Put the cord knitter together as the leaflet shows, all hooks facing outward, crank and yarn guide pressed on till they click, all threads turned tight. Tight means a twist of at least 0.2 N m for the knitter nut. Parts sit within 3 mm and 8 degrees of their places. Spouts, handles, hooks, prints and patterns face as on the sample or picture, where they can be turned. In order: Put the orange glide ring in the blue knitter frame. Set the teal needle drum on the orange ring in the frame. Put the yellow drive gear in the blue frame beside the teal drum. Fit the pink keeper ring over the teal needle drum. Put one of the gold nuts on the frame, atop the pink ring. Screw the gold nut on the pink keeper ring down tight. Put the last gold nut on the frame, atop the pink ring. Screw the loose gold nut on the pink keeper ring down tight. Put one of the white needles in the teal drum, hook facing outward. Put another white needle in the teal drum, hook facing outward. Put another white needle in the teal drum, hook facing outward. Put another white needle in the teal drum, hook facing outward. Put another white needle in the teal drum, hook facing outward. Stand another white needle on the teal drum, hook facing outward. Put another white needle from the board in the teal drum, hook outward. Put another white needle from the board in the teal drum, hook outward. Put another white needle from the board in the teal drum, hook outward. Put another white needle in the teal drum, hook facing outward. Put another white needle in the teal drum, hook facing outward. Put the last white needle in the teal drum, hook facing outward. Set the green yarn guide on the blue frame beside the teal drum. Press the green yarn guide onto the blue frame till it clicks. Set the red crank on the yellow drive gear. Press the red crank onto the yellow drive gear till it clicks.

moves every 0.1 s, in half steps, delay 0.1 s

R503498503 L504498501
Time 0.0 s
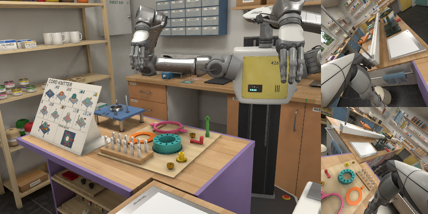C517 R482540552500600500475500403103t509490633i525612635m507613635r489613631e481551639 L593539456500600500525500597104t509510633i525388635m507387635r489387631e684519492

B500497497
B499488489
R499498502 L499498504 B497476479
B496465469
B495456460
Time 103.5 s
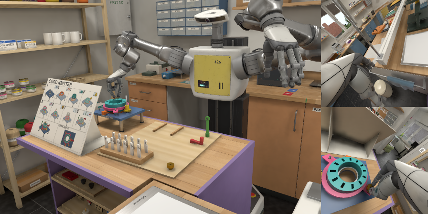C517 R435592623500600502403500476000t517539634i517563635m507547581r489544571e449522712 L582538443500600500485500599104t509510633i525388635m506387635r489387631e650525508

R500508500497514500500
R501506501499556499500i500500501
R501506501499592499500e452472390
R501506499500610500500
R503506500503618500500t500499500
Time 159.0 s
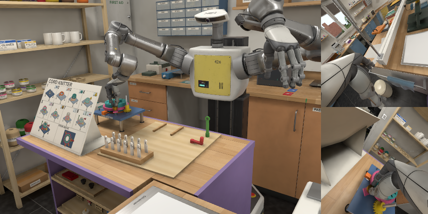C517 R440591581501600501415500553000t517539634i517563635m507547580r489544571e442508642 L582539442500600500485500599104t509510633i525388635m506387635r489387631e650525508

R500498503497384500500
R500500503499384499500e488510614
R500498503499384499500
R500498503499386499500
R499498504497396497500
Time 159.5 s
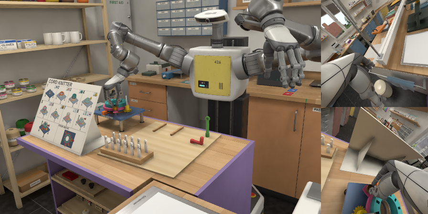C517 R440591580500600502414501450000t517539634i517563635m507547580r489544571e440508669 L582538442500600500485500599104t509510633i525388635m507387635r489387631e650525508

R499500504497404497500e500532579
R499500501496422499500
R497502500496446499500
R497506500497474497500
R499508501497500497500
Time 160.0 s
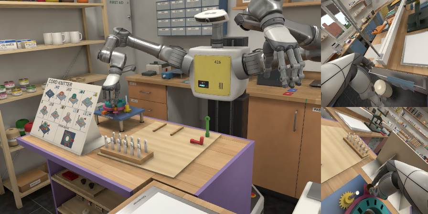C517 R439592581499600501468501405000t517539634i517563635m507547580r489544571e440516687 L582538442500600500485500599104t509510633i525388635m507387635r489387631e650525508

R503508503500530497500
R503508503500564497500
R501508501501588499500t500499500e499468434
R501508501501604501500e499462404
R501508501501614501500i500501501e501466381
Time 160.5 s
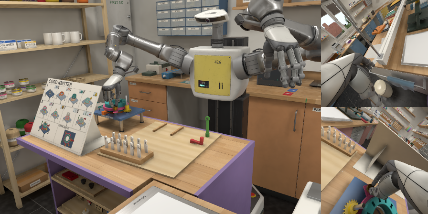C517 R440592581501600500427501431000t517539634i517562635m507547580r489544571e440513681 L582538442500600500485500599104t509510633i525388635m507387635r489387631e650525508

R500508503501618501500e505474368
R500506503501620501500t500499500e509484367
R500508503501620501500
R500508503503620500500i499503501e513510389
R502508504503618500500e512518405
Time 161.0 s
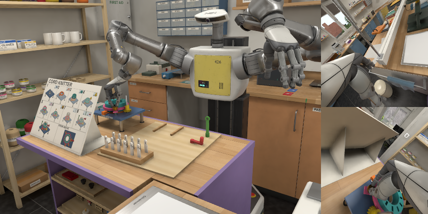C517 R440592580500600499405501532000t517538634i518561635m507547580r489544571e441507651 L582539442500600500485500599104t509510633i525388635m506387635r489387631e650525508

R502508504503618500500i499503501e507528422
R502508504501620499500i499503501e500536441
R502508504500616500500
R502508504500600500500
R500504503501580499500
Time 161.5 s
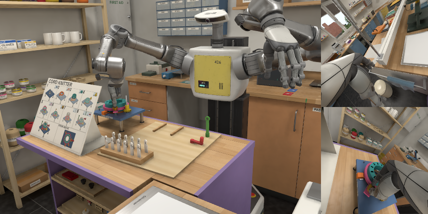C517 R440592581500600499482500598000t516538634i517562636m507547580r489544571e442512635 L582539442500600500485500599104t509510633i525388635m507387635r489387631e650525508

R500498503501546499500
R500494503500518500500i499503500
R502492504
Ri500500499
Ri500498499
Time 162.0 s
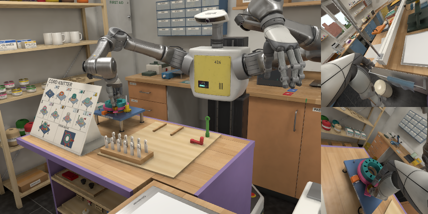C517 R440591581500600500510500599001t516538634i517565636m507547580r489544571e441516634 L582539442500600500485500599104t509510633i525388635m507387635r489387631e650525508

Ri500498500
R501500501500494500500
R501500501500474500500
R500498503500448500500
R500498503500418500500e510474501
